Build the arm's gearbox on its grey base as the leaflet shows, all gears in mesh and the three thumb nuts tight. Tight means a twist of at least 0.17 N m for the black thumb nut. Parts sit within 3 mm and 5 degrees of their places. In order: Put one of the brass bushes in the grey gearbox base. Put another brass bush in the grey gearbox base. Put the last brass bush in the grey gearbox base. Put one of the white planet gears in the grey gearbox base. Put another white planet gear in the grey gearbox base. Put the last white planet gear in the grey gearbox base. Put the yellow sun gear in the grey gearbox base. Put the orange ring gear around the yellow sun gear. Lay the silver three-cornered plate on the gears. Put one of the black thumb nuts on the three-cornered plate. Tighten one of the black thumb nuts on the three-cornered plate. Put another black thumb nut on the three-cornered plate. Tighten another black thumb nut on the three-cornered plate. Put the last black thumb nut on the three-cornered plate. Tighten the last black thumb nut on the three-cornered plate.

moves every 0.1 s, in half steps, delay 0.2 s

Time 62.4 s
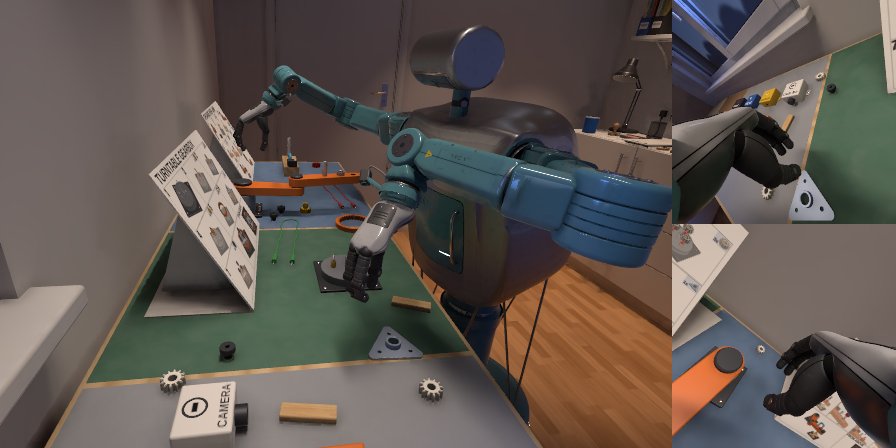C523 R437567549500600500400500499040t515519624i524575625m506575625e511545593 L517583382500600500553501585024t515473624i524434625m507433625e577536346

R418540479501538502500
R419544481501538502500
R419544481501538502500
R418544479501538502500
R418544479501538502500
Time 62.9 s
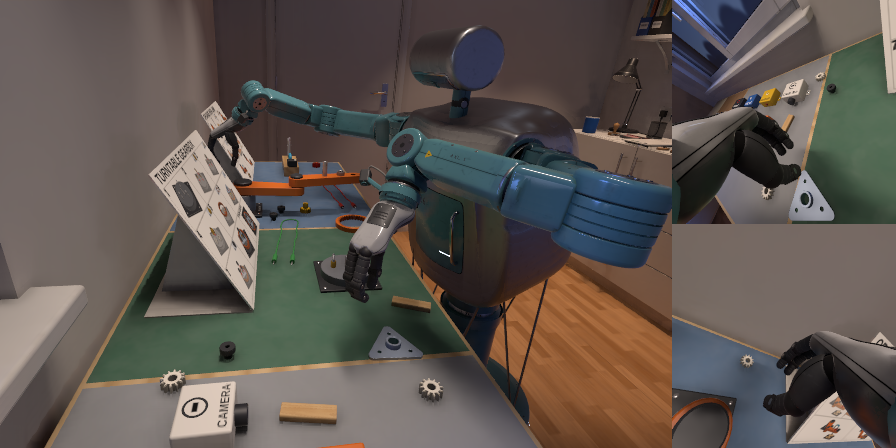C523 R418577544501600500404501529043t515518624i524576625m506576625e498548580 L517583382500600500553501585024t515473624i524434625m507433625e577536346

R423540481501536502500
R452524488501524502500
R482508496
R497500502
hold
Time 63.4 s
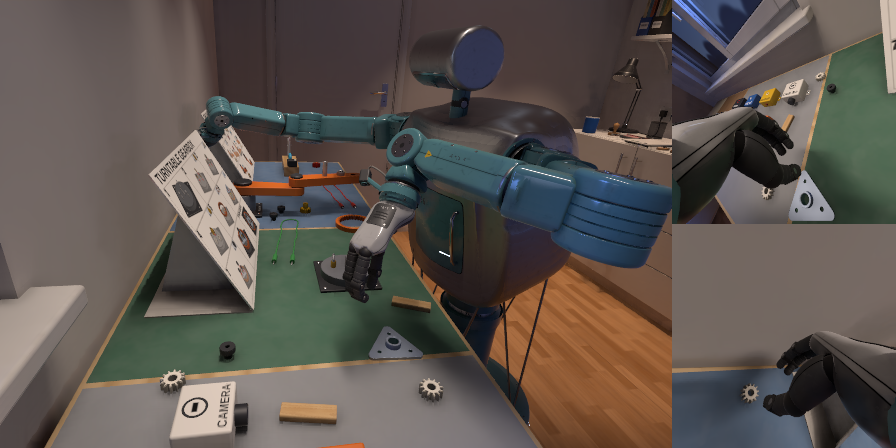C523 R399587539501600499417501556043t515518624i524576625m506576625e484550558 L517583381500600500553500585024t515473624i524434625m507433625e577536346

hold
hold
hold
R501500502
hold
hold
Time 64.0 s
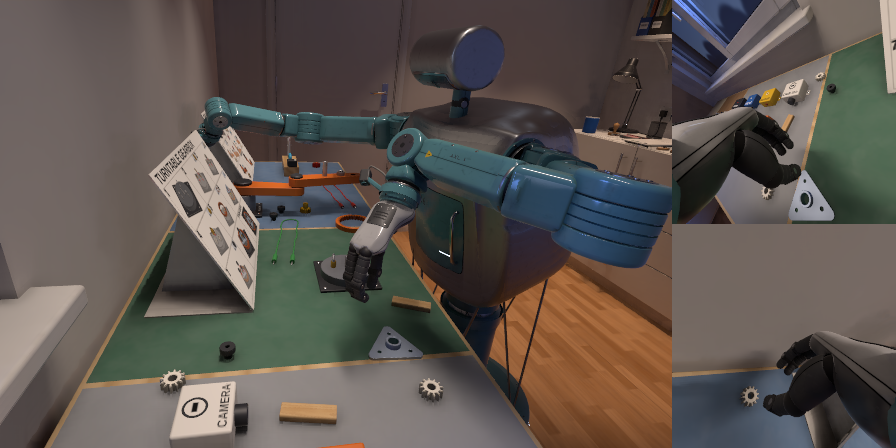C523 R399587540500600500418500557043t515518624i524576625m506576625e484551558 L517583382500600500553500585024t515473624i524434625m507433625e577536346

hold
R503532494
R504560491500502500500
R502570492e503522501
R502560495
R501548497
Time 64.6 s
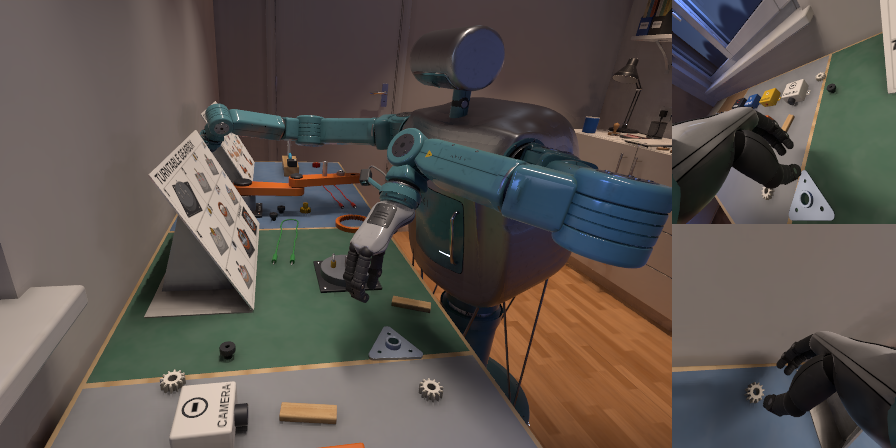C523 R399593539500600500418500557043t515518624i524576625m506576625e485553558 L517583382500600500553500585024t515473624i524434625m507433625e577536346

R502542499
R500532500
R500522500
R500510500
hold
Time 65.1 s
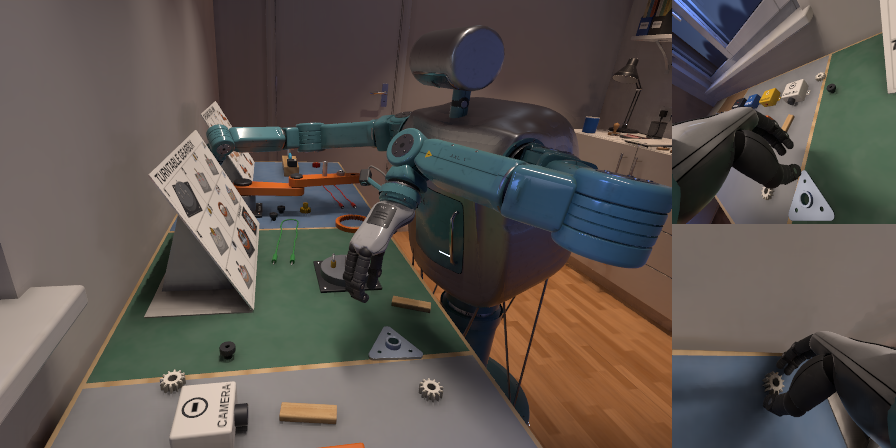C523 R400606538500600500418500558043t515518624i524576625m506576625e485558558 L517583382500600500553500585024t515473624i524434625m507433625e577536346

hold
Rt500503500i500497500m500497500
Rt500505500i500495500m500495500
Rt500505500i500495500m500495500
Rt500505500i500495500m500495500
Rt500504500i500495500m500495500
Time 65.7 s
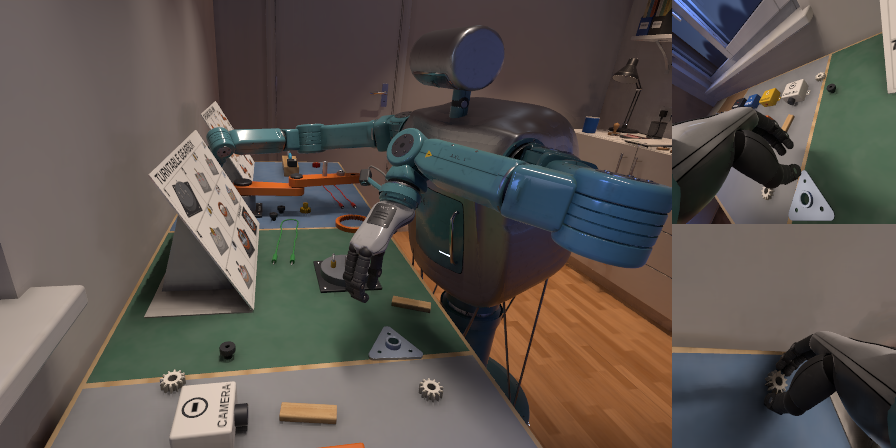C523 R400607538500600500418500558037t515521625i524572625m506573625e485558558 L517583382500600500553500585024t515473624i524434625m507433625e577536346

Rt500504500i500495500m500495500
Rt499500500i500495500m500495500
Rt500503499i500499499m500499499
Rt501508498i499498499m500498498
Rt501513497i499497499m500497498
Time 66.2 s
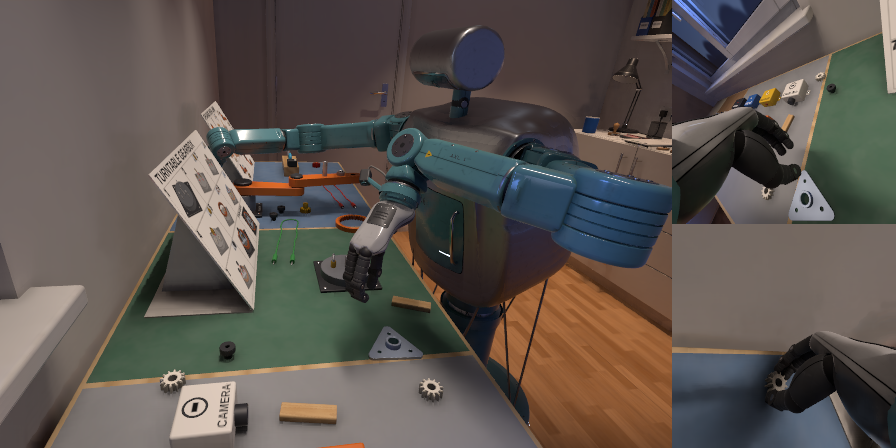C523 R400607538500600500418500558028t515523625i524566626m506567626e485558558 L517583382500600500553500585024t515473624i524434625m507433625e577536346

R500498500
R500480500i499495499m500495499
R500456500t500509498
R508434502m500494498
R520420503500498500500
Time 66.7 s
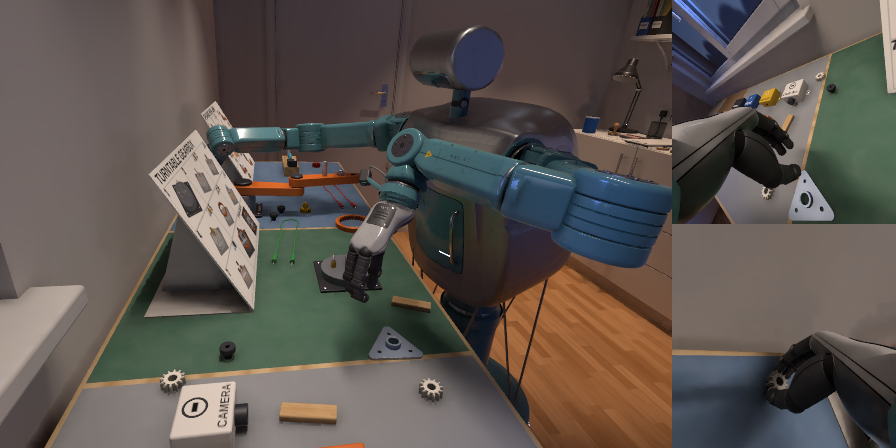C523 R400604538500600500418500558026t516526624i524567625m506568625e485558558 L517583382500600500553500585024t515473624i524434625m507433625e577536346

R545420498500494500500
R567426488500492500500
R575436465500492500500e519476538
R573446441501492497500
R572458423501494497500
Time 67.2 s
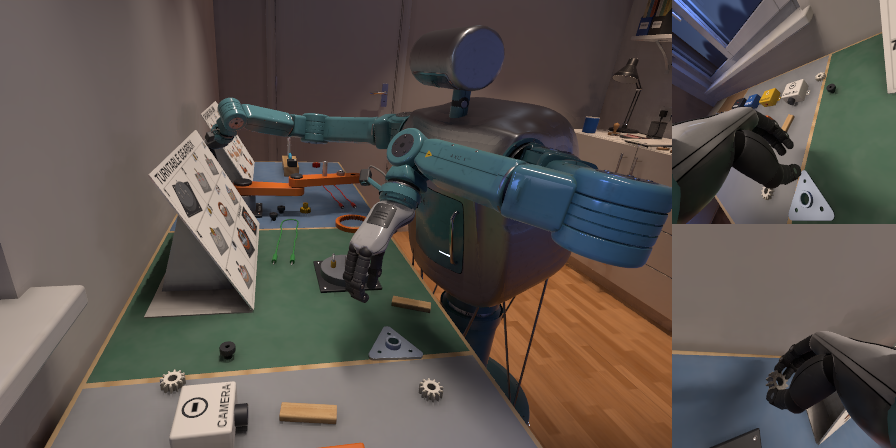C523 R410585537499600500416499554026t515526624i524566625m506568625e488552566 L517583382500600500553500585024t515473624i524434625m507433625e577536346

R572468419499494498500
R581484427499492498500
R592498435499492498500e499498498
R596506438501492497500e498484501
R595508436501492497500e494470494
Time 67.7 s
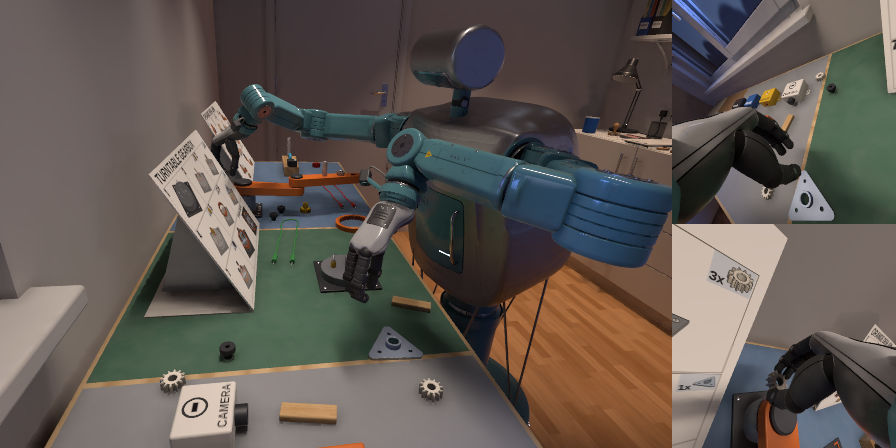C523 R430576519499600500413499549026t515526624i524566625m506568625e488549567 L517583382500600500553500585024t515473624i524434625m507433625e577536346

R589512430501492497500e488464479
R585514423499492498500e482462464
R583514419499492498500e478460453
R583514422498492497500e480452443
R583512422499492498500e481444433
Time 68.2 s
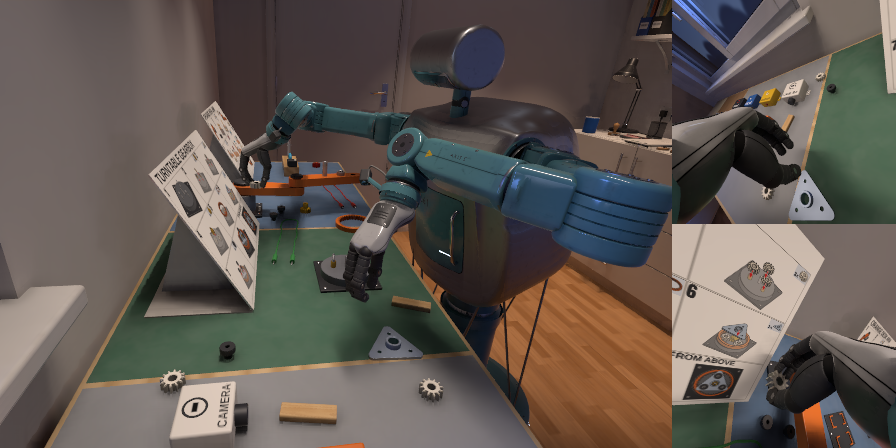C523 R454579501499600500409499542026t515526624i524566625m506568625e486542563 L517583382500600500553500585024t515473624i524434625m507433625e577536346

R583510424499490498500e485440424
R583510424501490497500e491434414
R583510424501492497500e498432402
R583510424499492498500e510430391
R584510426499492498500e514444394
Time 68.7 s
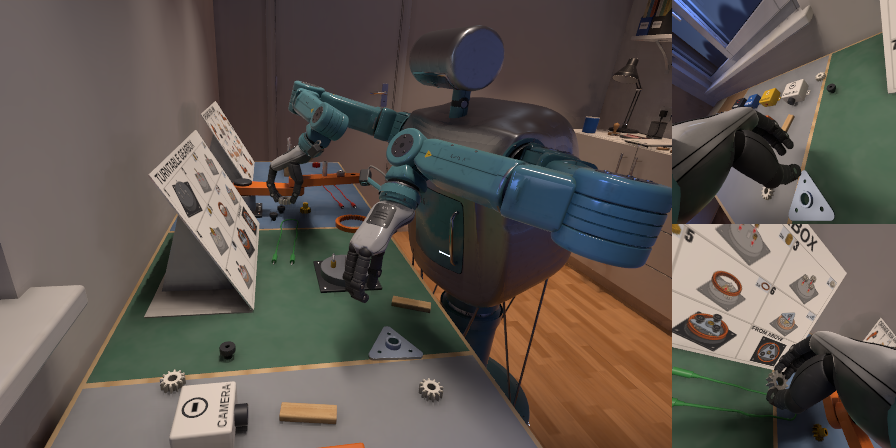C523 R476582481499600500406499535026t515526624i524566625m506568625e482528545 L517583382500600500553500585024t515473624i524434625m507433625e577536346

R582508425499490498500e516470393
R582508425499490498500e519488394
R583508424500492500500
R583508424500492500500
R582516425499492498500
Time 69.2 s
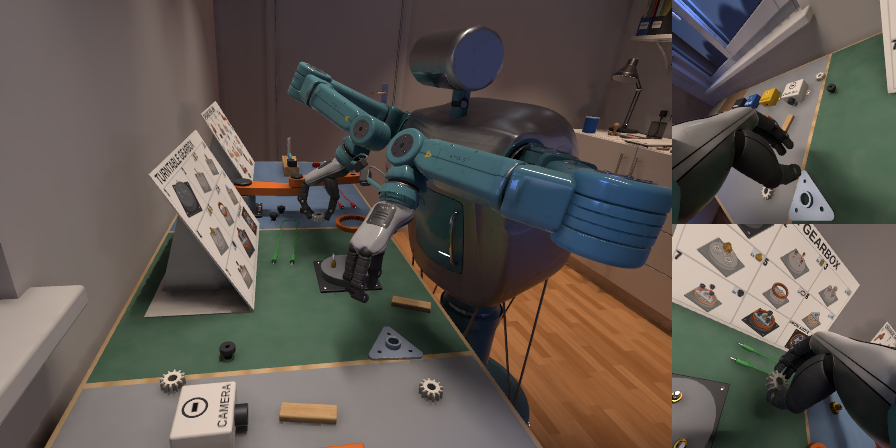C523 R498584461500600500404500527026t515526624i524566625m506568625e486516516 L517583382500600500553500585024t515473624i524434625m507433625e577536346

R576522430499494498500
R549518457499496498500
hold
R500500500
hold
